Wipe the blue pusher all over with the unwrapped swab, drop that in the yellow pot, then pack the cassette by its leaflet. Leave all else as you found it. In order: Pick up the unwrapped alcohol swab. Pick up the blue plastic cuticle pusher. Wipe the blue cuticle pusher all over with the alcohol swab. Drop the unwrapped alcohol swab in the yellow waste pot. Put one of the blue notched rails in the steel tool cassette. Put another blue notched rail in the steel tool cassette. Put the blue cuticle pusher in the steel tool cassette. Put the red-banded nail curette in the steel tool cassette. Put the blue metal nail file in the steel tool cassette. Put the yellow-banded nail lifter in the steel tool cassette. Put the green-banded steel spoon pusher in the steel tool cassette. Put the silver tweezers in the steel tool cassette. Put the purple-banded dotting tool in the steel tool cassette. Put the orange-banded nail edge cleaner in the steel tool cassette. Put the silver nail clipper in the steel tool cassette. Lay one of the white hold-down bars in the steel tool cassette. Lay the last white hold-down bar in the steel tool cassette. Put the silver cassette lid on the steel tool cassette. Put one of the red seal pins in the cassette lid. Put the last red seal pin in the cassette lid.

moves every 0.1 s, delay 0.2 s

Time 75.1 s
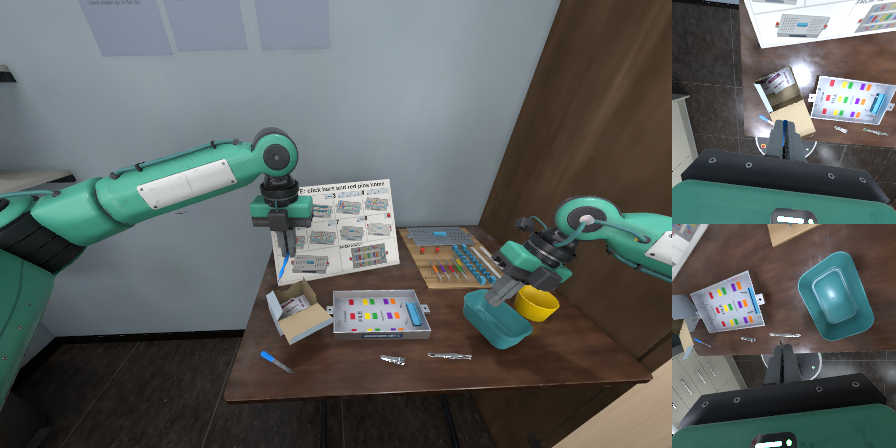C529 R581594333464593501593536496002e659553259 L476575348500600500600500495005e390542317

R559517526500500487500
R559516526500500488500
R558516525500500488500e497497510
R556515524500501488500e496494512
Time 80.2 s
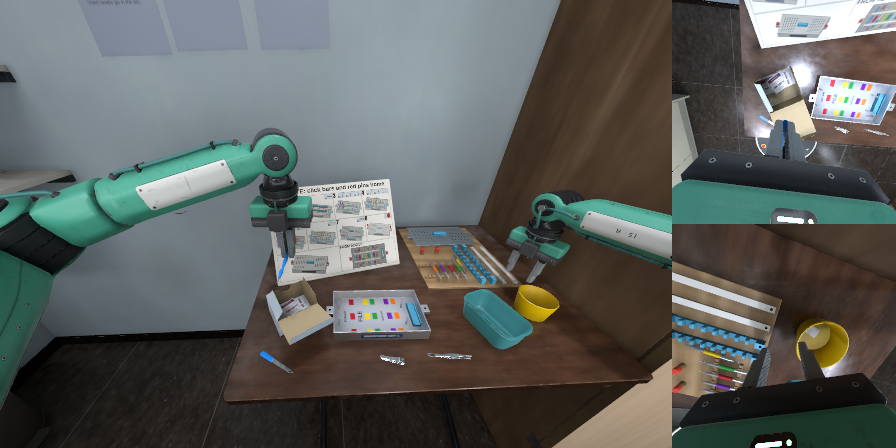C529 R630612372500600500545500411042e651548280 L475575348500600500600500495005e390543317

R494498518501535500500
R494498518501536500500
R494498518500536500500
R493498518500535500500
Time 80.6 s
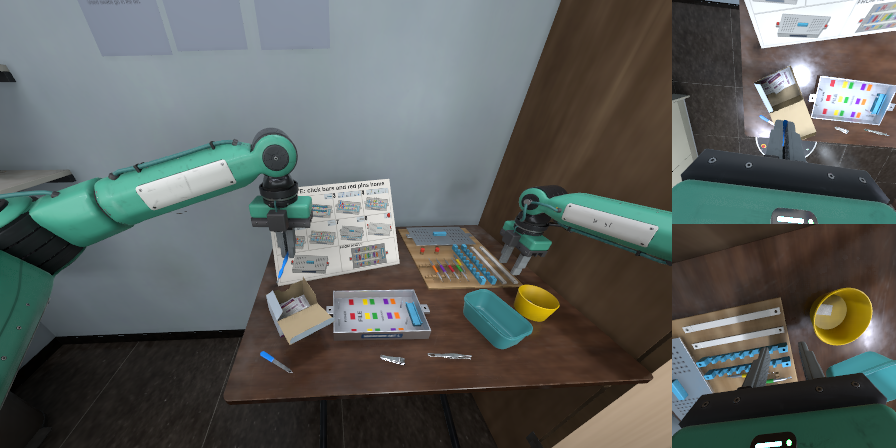C529 R628611380500600500495500400042e646546287 L475575348500600500600500495005e390542317

R493498518501535499500
R494498517501535499500e484496520
R494499517500535500500e483497519
R494500517500536500500e482498520
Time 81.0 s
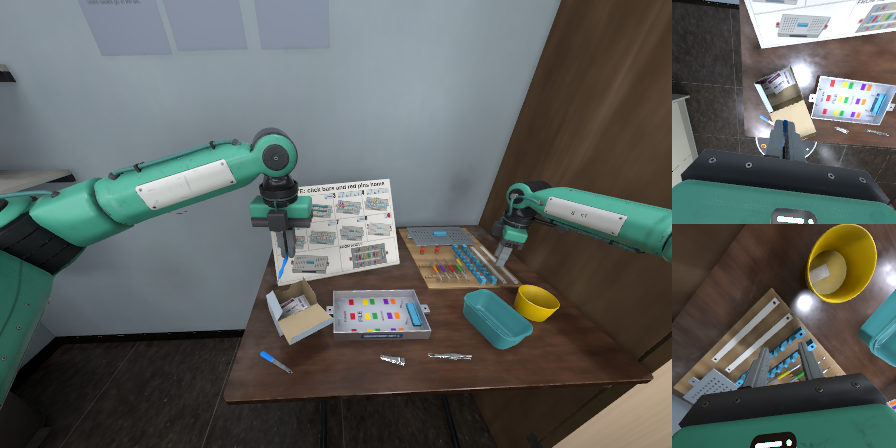C529 R626611387500600500451500413042e641546295 L475575348500600500600500495005e390542317

R494503516500536500500
R494504515501535500500
R495505513501533500500
R496506511501529499500
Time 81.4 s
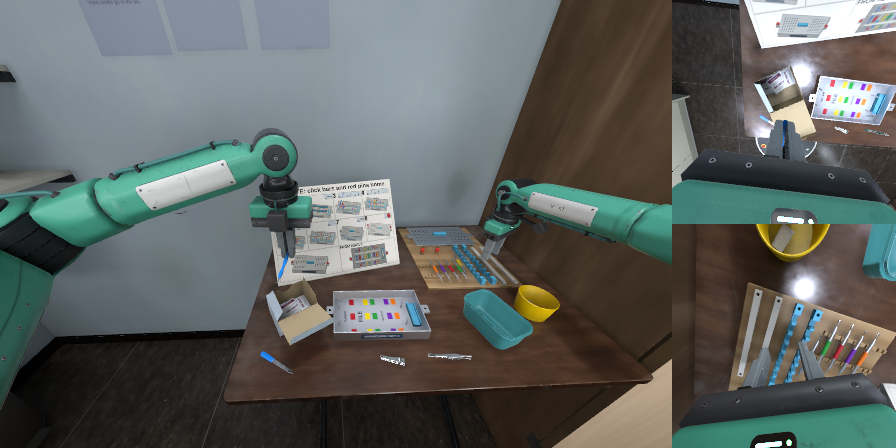C529 R624613396500600499410500456042e634545303 L475575348500600500600500495005e390542317

R496506508500523499500
R497504506500516500500
hold
R499499500501502500500
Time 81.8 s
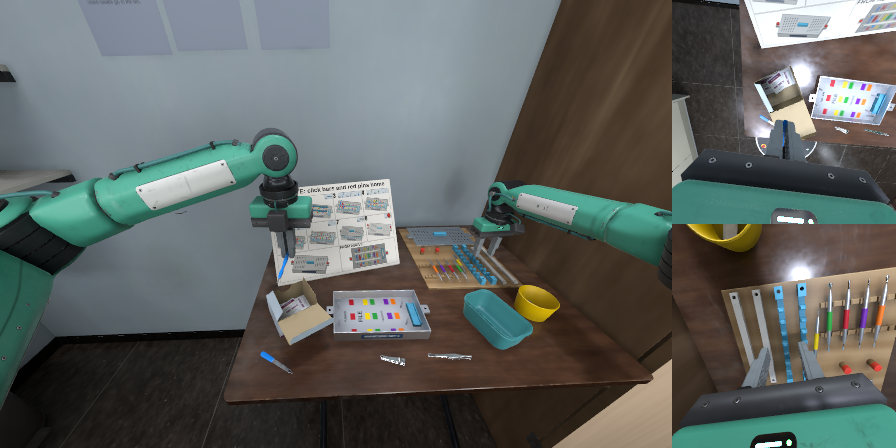C529 R622615400501600500400500490042e629546308 L475575348500600500600500495005e390542317

hold
hold
R499506499500499500475
R498513500
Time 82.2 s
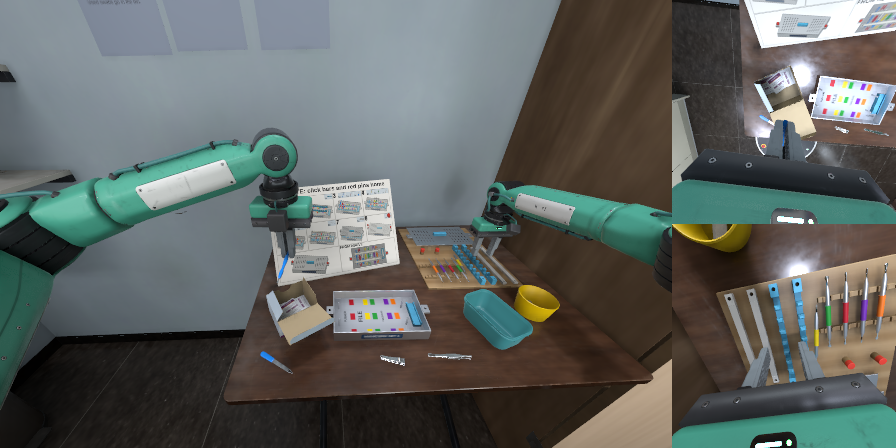C529 R622616401500600500400500498042e629547308 L475575348500600500600500495005e390542317

R498516501
R499513501
R499512499
R499509499
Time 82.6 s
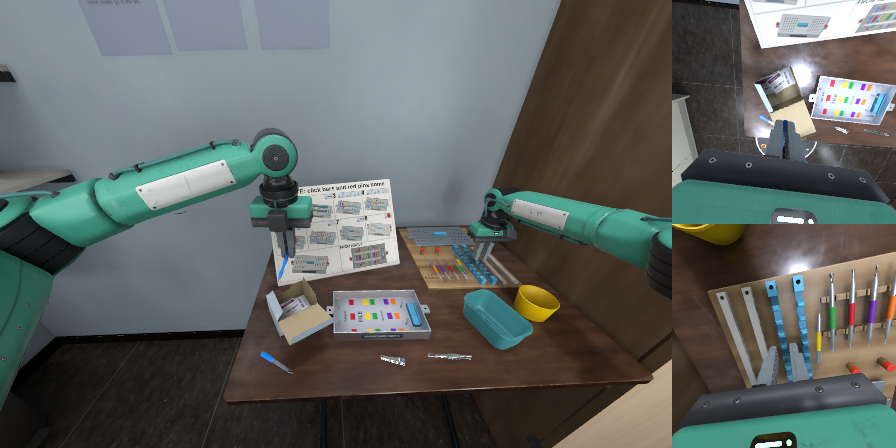C529 R622622402500600500400500497017e628549309 L475575348500600500600500495005e390542317

R499505499
R499501499
hold
R499498498500500500483
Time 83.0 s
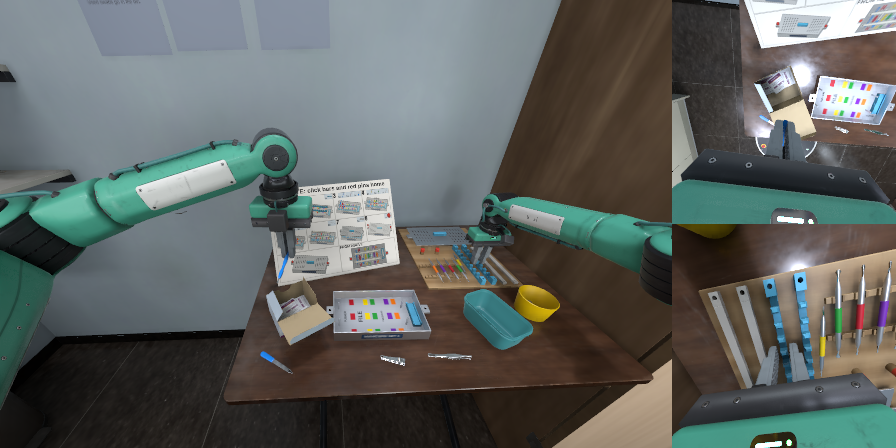C529 R622626402500600500400500497017e628551310 L475575348500600500600500495005e390542317

hold
hold
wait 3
R500488499
R500477499500499500500
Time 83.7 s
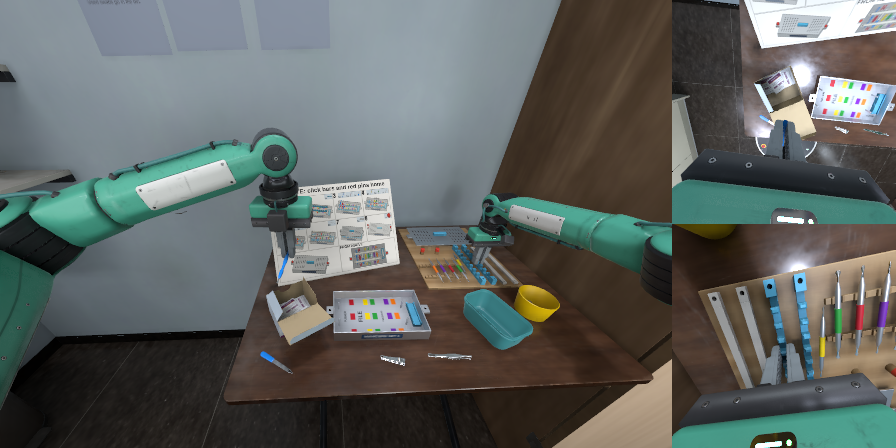C529 R622626401500600500400500497008e628551310 L475575348500600500600500495005e390542317

R499469499500496500500
R496466497500492500500
R484466492500485500500e500483496
R469470485500478499500e502480493
